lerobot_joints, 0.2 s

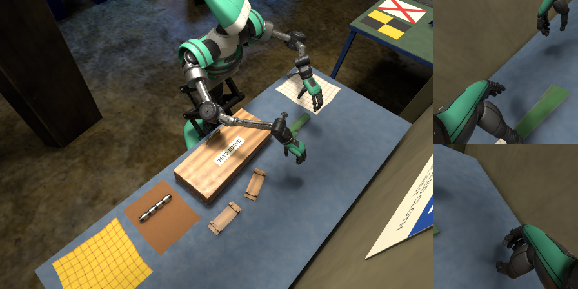R joints 76 27 -45 61 61 -72 -9, 694 -185 967, 0 0 -100, 87 49 0, 36, tips 15 22 125, 21 73 125, 4 74 126, -12 74 122, -28 74 110. L joints 72 45 -57 112 47 -80 47, 559 123 992, 9 -2 -100, -98 16 -9, 96, tips 15 12 123, 21 -106 124, 5 -107 125, -12 -107 122, -28 -103 103. Torso joints 237. Base. Camera 922 -951 2069, -39 41 -82, 71 71 2
{"right_j1.pos": 75.9, "right_j2.pos": 27.3, "right_j3.pos": -44.6, "right_j4.pos": 61.3, "right_j5.pos": 60.5, "right_j6.pos": -72.2, "right_j7.pos": -9.3, "right_grip.pos": 38, "right_thumb_x.pos": 15.1, "right_thumb_y.pos": 21.8, "right_thumb_z.pos": 124.9, "right_index_x.pos": 20.9, "right_index_y.pos": 72.5, "right_index_z.pos": 125.5, "right_middle_x.pos": 4.4, "right_middle_y.pos": 73.6, "right_middle_z.pos": 125.6, "right_ring_x.pos": -12.2, "right_ring_y.pos": 73.9, "right_ring_z.pos": 121.8, "right_little_x.pos": -27.6, "right_little_y.pos": 74.0, "right_little_z.pos": 109.5, "left_j1.pos": 72.4, "left_j2.pos": 45.3, "left_j3.pos": -57.0, "left_j4.pos": 111.7, "left_j5.pos": 47.0, "left_j6.pos": -80.3, "left_j7.pos": 47.1, "left_grip.pos": 100, "left_thumb_x.pos": 15.1, "left_thumb_y.pos": 12.0, "left_thumb_z.pos": 122.9, "left_index_x.pos": 20.8, "left_index_y.pos": -106.3, "left_index_z.pos": 123.8, "left_middle_x.pos": 4.5, "left_middle_y.pos": -106.6, "left_middle_z.pos": 125.2, "left_ring_x.pos": -12.3, "left_ring_y.pos": -106.7, "left_ring_z.pos": 121.7, "left_little_x.pos": -27.7, "left_little_y.pos": -102.8, "left_little_z.pos": 103.1, "t1.pos": 236.8, "forward.pos": 0.0, "left.pos": 0.0, "turn_left.pos": 0.0}

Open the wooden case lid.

{"right_j1.pos": 74.5, "right_j2.pos": 30.6, "right_j3.pos": -44.1, "right_j4.pos": 66.9, "right_j5.pos": 60.4, "right_j6.pos": -75.0, "right_j7.pos": -5.9, "right_grip.pos": 28, "right_thumb_x.pos": 15.1, "right_thumb_y.pos": 26.6, "right_thumb_z.pos": 124.9, "right_index_x.pos": 20.9, "right_index_y.pos": 67.6, "right_index_z.pos": 125.5, "right_middle_x.pos": 4.4, "right_middle_y.pos": 67.7, "right_middle_z.pos": 125.6, "right_ring_x.pos": -12.2, "right_ring_y.pos": 69.0, "right_ring_z.pos": 121.8, "right_little_x.pos": -27.5, "right_little_y.pos": 71.2, "right_little_z.pos": 109.5, "left_j1.pos": 72.4, "left_j2.pos": 45.3, "left_j3.pos": -57.1, "left_j4.pos": 111.7, "left_j5.pos": 46.9, "left_j6.pos": -80.4, "left_j7.pos": 47.2, "left_grip.pos": 100, "left_thumb_x.pos": 15.0, "left_thumb_y.pos": 12.2, "left_thumb_z.pos": 123.5, "left_index_x.pos": 20.7, "left_index_y.pos": -106.1, "left_index_z.pos": 123.9, "left_middle_x.pos": 4.5, "left_middle_y.pos": -106.4, "left_middle_z.pos": 125.3, "left_ring_x.pos": -12.2, "left_ring_y.pos": -107.2, "left_ring_z.pos": 121.8, "left_little_x.pos": -28.7, "left_little_y.pos": -105.0, "left_little_z.pos": 102.0, "t1.pos": 236.8, "forward.pos": 0.2, "left.pos": -0.2, "turn_left.pos": 0.0}
